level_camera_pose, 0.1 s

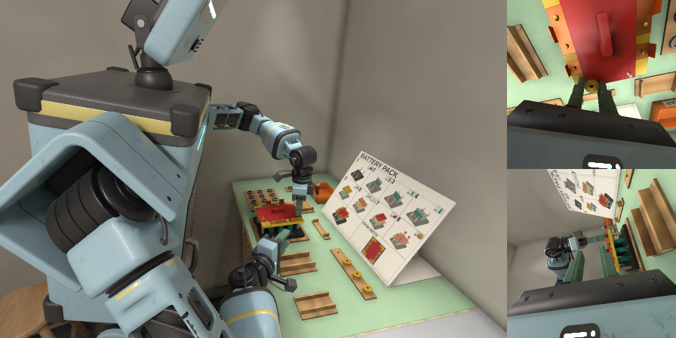R 92 501 643, 54 0 84, 0 100 0, 28. L 166 535 848, 0 100 0, 25 0 97, 24. Base. Camera 633, 0 40 92, 100 0 0
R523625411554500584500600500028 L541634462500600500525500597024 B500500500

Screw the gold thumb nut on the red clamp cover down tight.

L541634462500600500478500598040
